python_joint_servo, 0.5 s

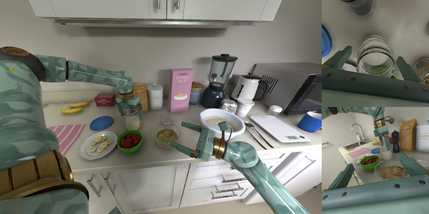R joints 58 7 -60 88 -75 47 -77, 430 190 144, -18 98 0, 98 18 0, 110. L joints -10 116 2 102 131 -77 56, 428 496 90, 6 2 -100, 37 -93 1, 110. Torso joints 306. Camera 149 57 454, 66 53 -53, 63 -78 0
right.servo_j([1.006, 0.125, -1.047, 1.528, -1.316, 0.825, -1.344])
right.gripper.move(0.110)
left.servo_j([-0.175, 2.018, 0.028, 1.777, 2.291, -1.339, 0.980])
left.gripper.move(0.110)
torso.move(0.306)

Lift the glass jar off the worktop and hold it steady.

right.servo_j([1.006, 0.125, -1.046, 1.527, -1.316, 0.826, -1.345])
left.servo_j([-0.179, 2.020, 0.031, 1.773, 2.296, -1.341, 0.978])
left.gripper.move(0.070)
